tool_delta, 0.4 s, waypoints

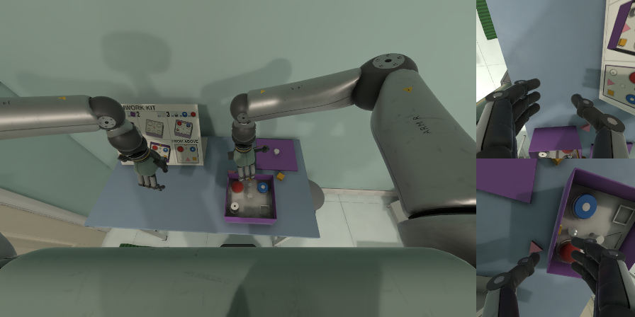R 21 594 341, 1 100 -4, 27 -4 -96, 50, tips 0 -35 145, 23 33 147, 0 33 147, -23 33 147. L -299 565 291, 1 100 0, 21 0 98, 49, tips 0 34 145, 23 -33 146, 0 -33 147, -23 -33 147. Base. Head 0 56. Camera 1502, 0 83 56, 100 0 0

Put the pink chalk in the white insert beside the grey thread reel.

R489474499501498559501t500500500i500500500m500500500r500500500 L500500500500500500501t500500500i500500500m500500500r500501500 B500500500
